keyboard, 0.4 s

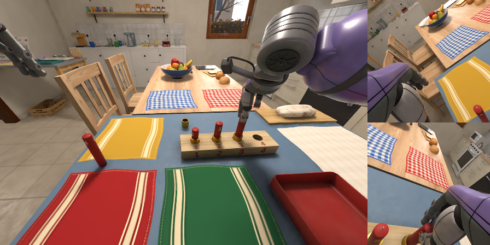R 183 206 330, 2 100 0, 35 0 94, 14, tips 16 32 124, 24 60 125, 6 61 125, -10 43 56. L -318 66 234, 0 100 0, 5 0 -100, 96, tips 15 12 123, 21 -106 124, 4 -106 125, -13 -107 122. Base. Camera 333, 0 57 82, 100 0 0

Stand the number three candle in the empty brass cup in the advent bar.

R> f3 x13 thumb -1 -7 2 index 1 3 1 middle 0 4 2
